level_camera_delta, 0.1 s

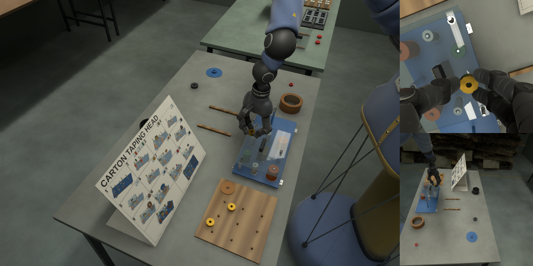R 203 760 734, 0 100 -1, -69 1 73, 16, tips 0 -20 176, 15 19 178, -15 19 178. Base. Camera 903, 0 73 69, 100 0 0

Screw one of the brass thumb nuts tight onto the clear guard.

R521503553501480499486t500512495i500490496m500492497 B500500500
